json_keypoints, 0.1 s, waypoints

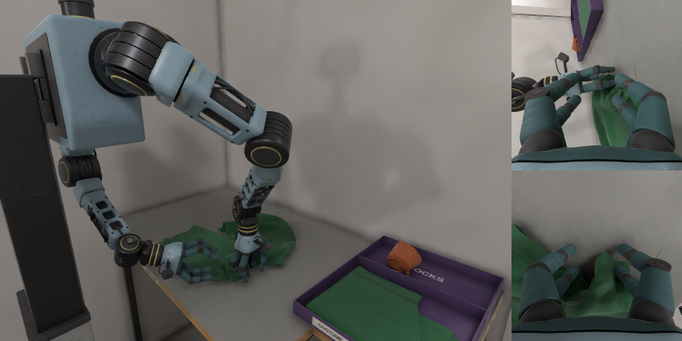R 376 -146 23, 0 0 -100, -100 -6 0, 56, tips 18 -36 131, 19 36 131, -19 36 131, -19 -35 131. L 248 -120 95, 80 -50 -33, -27 19 -94, 48, tips 18 32 131, 19 -32 131, -19 -32 131, -19 32 131. Base. Camera -155 -747 574, 66 70 -27, 72 -69 -3
{"right": {"points": [375.4, -146.3, 142.6, 413.2, -143.4, 22.7, 337.8, -148.2, 22.6], "thumb": [18.5, -35.7, 131.4], "index": [18.6, 36.1, 131.4], "middle": [-18.6, 35.6, 131.1], "ring": [-18.6, -35.4, 130.9]}, "left": {"points": [152.3, -60.2, 134.9, 239.1, -114.1, 63.4, 257.5, -126.7, 127.2], "thumb": [18.5, 32.1, 131.4], "index": [18.6, -31.7, 131.4], "middle": [-18.6, -32.1, 131.3], "ring": [-18.6, 31.9, 131.5]}, "base": [0.0, 0.0, 0.000]}

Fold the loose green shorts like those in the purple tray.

{"right": {"points": [377.2, -149.2, 148.1, 415.6, -146.6, 27.8, 337.1, -151.5, 28.3], "thumb": [18.5, -37.5, 131.4], "index": [18.6, 37.6, 131.4], "middle": [-18.6, 37.3, 131.1], "ring": [-18.6, -36.1, 131.0]}, "left": {"points": [152.1, -60.9, 135.9, 239.1, -114.6, 64.6, 257.4, -127.0, 127.5], "thumb": [18.4, 31.8, 131.3], "index": [18.6, -31.1, 131.3], "middle": [-18.6, -31.9, 131.3], "ring": [-18.6, 31.6, 131.4]}, "base": [-0.5, -0.1, 0.000]}
